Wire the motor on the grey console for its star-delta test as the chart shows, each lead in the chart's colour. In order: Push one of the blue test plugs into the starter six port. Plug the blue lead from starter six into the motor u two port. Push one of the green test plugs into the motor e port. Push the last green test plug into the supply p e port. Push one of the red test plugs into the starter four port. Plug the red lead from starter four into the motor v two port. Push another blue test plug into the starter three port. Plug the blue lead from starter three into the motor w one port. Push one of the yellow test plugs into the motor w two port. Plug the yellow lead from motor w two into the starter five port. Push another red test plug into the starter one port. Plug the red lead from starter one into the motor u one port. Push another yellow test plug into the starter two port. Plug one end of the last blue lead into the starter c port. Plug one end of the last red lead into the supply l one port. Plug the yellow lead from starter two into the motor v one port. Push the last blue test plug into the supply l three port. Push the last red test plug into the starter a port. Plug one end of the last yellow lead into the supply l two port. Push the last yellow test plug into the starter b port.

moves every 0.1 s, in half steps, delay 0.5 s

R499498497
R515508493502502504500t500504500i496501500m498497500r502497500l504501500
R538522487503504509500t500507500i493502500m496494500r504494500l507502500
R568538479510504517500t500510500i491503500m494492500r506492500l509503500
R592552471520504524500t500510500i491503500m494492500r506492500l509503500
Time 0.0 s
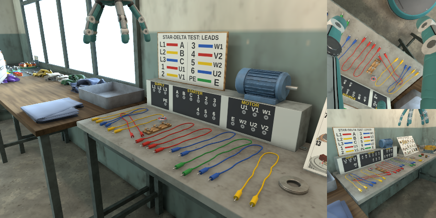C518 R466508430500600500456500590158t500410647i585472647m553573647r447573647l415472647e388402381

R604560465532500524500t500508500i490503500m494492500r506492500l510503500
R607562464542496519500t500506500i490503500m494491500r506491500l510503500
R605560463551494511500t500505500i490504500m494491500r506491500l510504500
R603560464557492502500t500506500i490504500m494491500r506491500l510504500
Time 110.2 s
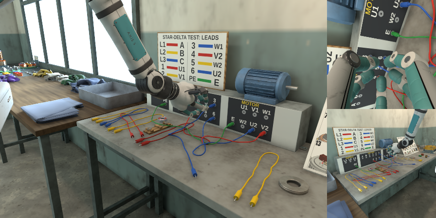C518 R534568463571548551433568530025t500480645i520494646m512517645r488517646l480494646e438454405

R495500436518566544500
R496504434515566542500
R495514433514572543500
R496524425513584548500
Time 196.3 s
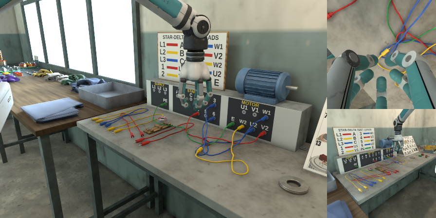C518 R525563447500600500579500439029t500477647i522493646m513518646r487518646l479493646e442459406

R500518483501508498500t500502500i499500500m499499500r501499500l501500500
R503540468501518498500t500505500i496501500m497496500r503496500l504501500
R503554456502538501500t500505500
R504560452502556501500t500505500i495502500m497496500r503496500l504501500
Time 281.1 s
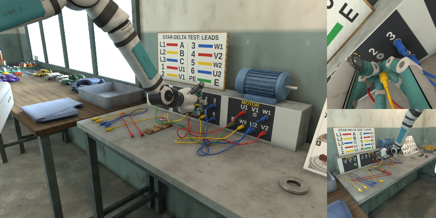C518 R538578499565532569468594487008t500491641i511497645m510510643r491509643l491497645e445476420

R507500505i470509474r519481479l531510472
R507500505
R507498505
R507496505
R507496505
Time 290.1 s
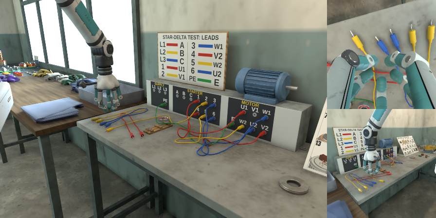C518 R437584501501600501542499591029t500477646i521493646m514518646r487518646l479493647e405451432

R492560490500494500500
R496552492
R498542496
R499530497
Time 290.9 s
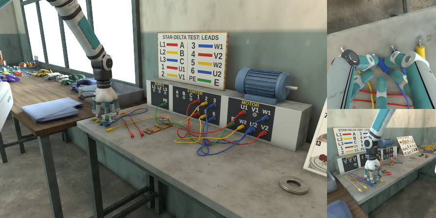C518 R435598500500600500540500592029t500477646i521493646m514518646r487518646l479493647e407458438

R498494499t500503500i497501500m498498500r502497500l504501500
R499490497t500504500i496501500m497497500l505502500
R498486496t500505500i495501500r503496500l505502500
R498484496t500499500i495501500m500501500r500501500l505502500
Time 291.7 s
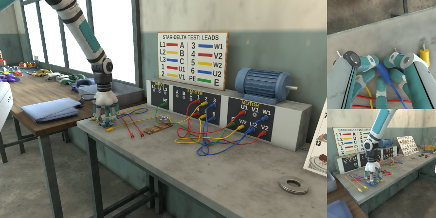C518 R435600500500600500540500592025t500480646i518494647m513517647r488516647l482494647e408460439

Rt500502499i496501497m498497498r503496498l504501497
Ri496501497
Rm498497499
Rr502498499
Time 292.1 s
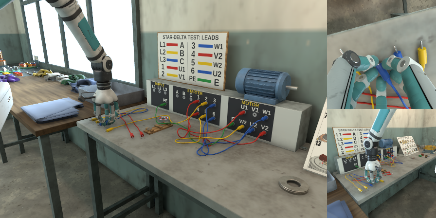C518 R435598500500600500540500592028t500478647i514496647m513518647r487517647l487496648e408458438

Rt500501500m498498499r502498499l504501498
R502496504t500505498i490503495m495493496r505494496l509503495
R505496511t500509495i484505490m491488492r509488492l516505490
R507496515t500511494i480506487m489486490r512486489l520506487
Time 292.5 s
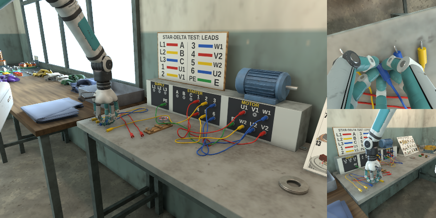C518 R435598500500600500540500592025t500480646i513496647m513517646r488515646l488496647e407458438

R505496513
R503496509t500504498m489490492l519506486
Rt500502499i480506487l519506487
Rl518506487
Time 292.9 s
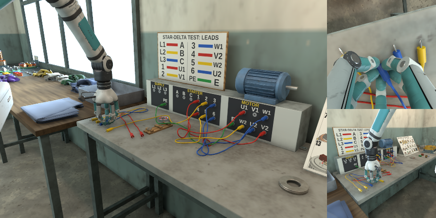C518 R435598500500600500540500592020t500482645i513497646m512515645r489513645l489497647e408458438

Rm489491493r511490492
Rt500503499i479506486m488491492r512489491l520507486
Rt500510494i470509476m482483484r517482483l529510476
R499496497t500513491i467511471m480480479r520478478l533511470
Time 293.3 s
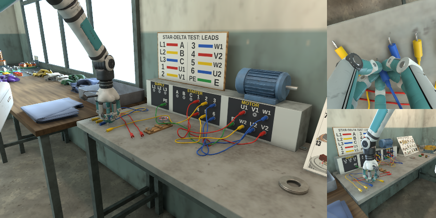C518 R437598503500600500540500592012t500488642i512497646m512511643r490510644l490497646e408460440

R500482500t500512492m480480479
R502464501
R502454504m480481480r520480478l532510471
R502454504
R502466501
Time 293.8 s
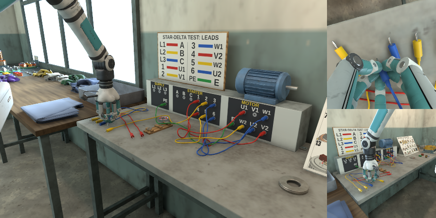C518 R437598503500600500540500592012t500489642i511497646m511511643r490510644l490497646e408460440

hold
hold
R511474502502494497500
R524448504504484491500
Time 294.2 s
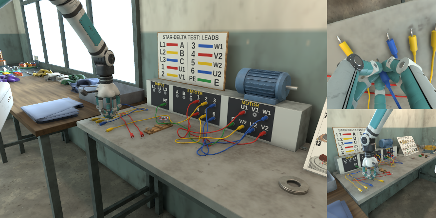C518 R437591504500600500540500592010t500489642i511497645m511510643r490509643l490497646e407457437

R539426507505462479500m479482480r521481478l532511471
R553416512504440466500
R561420517498426460500
R565434522492420456500
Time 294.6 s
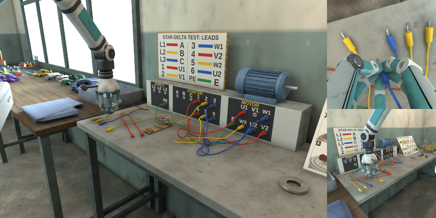C518 R437587504500600500540500592010t500489642i511497645m511510643r490509643l490497645e407455436

R567450526487418455500
R567460526483420454500
R568468525477422455500t500510493i467510471m478482480r522481479
R568476525473422455500
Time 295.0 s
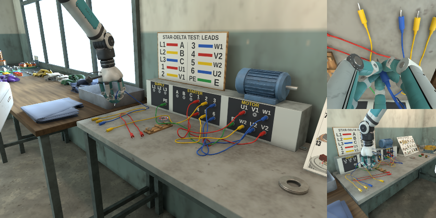C518 R446573507514599505513493599010t500490641i511497645m511510643r490509643l490497645e404448430

R572484518468424454500
R575490510463426455500
R579498501459428457500t500510494m478483480
R582508490455430460500
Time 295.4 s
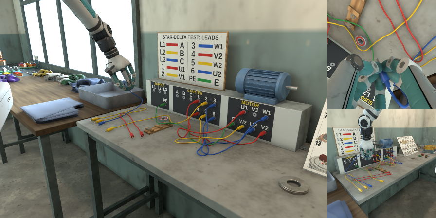C518 R462561513540590514453508588010t500490641i511497645m511510643r490509643l490497645e402446428

R580520475449432461500i467510470r522481478l533511470
R580532465447432461500i466510469m477483480
R586544467446434463500r523481478
R591554473446438465500t500509494i467510470
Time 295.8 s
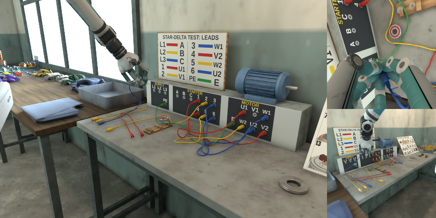C518 R478557518558578522422546542010t500489641i511497645m511510643r490509643l490497645e405448429

R592562490454448471500
R585562507465460476500
R565552515483476486500i466510470
R544536513496492495500
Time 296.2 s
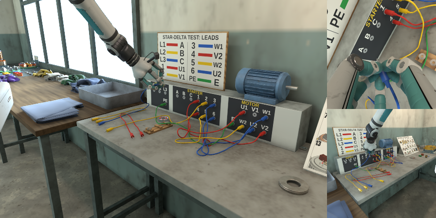C518 R496561514567569528434572479010t500490642i511497645m511510643r490509643l490497645e413452430

R522516507
hold
hold
R499498497r524481478
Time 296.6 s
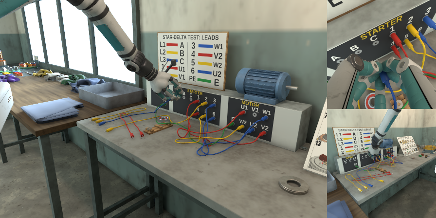C518 R516574513570564532468567433010t500490642i511497645m511510643r490509643l490497645e425465433

R501498498t500508495
R504496501m476483479r524481477
R506494502l533511469
R508496503
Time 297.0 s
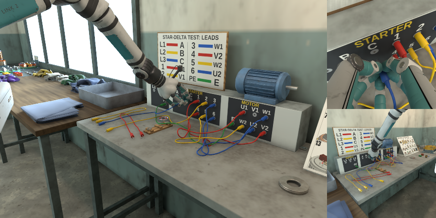C518 R522579515570564533472567431010t500490642i511497645m511510643r490509643l490497645e429472435

R507496505i466510469
R507496505
R507496505
R507498505r525482477
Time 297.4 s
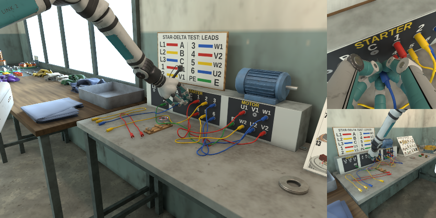C518 R523579515570563533472567431010t500490642i511497645m511510643r490509643l490497645e429472435

R507498505
R507498505t500507495i466509469m475483479
R508498506r524482478
R508498506t500507496
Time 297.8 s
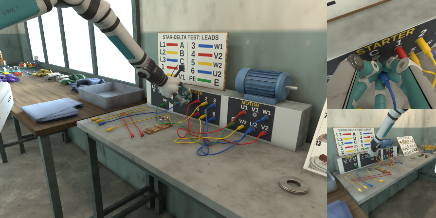C518 R524578517570563533472567431010t500490642i511497645m511510643r490509643l490497645e430474435

R508496506r524483478
R512496508t500506496
R513498509m475483479l534510469
R512498508
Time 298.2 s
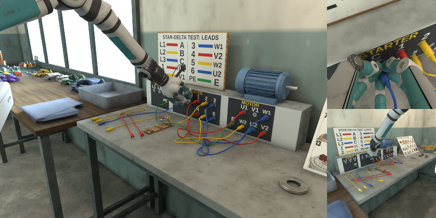C518 R526578518570564533472567431010t500490642i511497645m511510643r490510644l490498645e430475436

R514498512t500512491i469508474m482479480r519477478l532508473
R517498514
R519498515
R501500498
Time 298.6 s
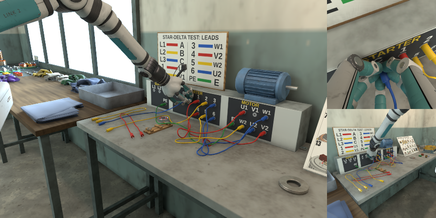C518 R527578520570564533472567431010t500490641i511498645m510511643r490510644l490498645e431477436

hold
hold
Rr519478478
hold
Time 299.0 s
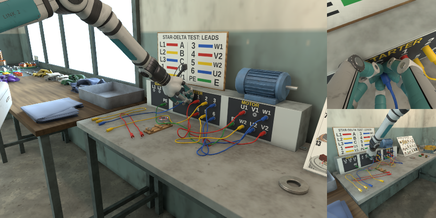C518 R527578520570563533472567431009t500493640i511500644m511511643r490511644l490500645e431478437

hold
R499498497t500506496i475506482m485484486r515483485l526506481
R497498493t500500499i482503489m489490492r511489491l519504488
R496498492t500498501i486502492m492494495r508493494l515503491
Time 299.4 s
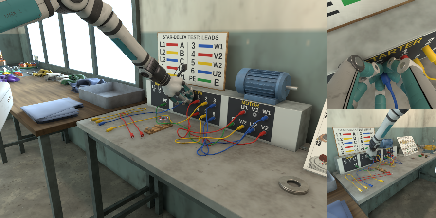C518 R527578520570563533472567431009t500492640i511499644m511510643r490510644l490499645e431477437

Rt500496502i489502494m494498498r507496497l511502494
R494498491t500495502i491502495m495500498r505499498l509502495
R489498488498502499500t500494503i493502496m496501499r504500499l507502496
R487498484498504496500t500495503i494502497m497502500r503501499l506502497
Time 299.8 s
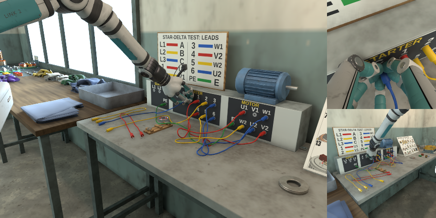C518 R527578520570563533472567431010t500491641i511499645m511510643r489510644l490499645e431477437

R487500484t500496503i495501498l506502497
R489500488t500497501i496501498m498502500r503501499l505502497
R494500491t500498501r502501500l505502497
Ri497502498m500501500l504502498
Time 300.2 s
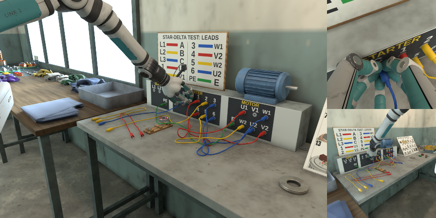C518 R527579519570563533472567431013t500488642i512497646m512511644r489510644l489497646e431476436

Rt500499500
Rt500499500
R499498497t500501499i494503497m499499499r502498499l506503496
Rt500513493i479508485m489486489r511485489l522508484
